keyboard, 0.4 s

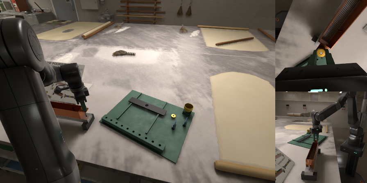R -301 531 549, 1 100 0, -47 0 88, 25. Base. Camera 677, 0 61 79, 100 0 0

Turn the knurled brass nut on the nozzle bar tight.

> e45 x25
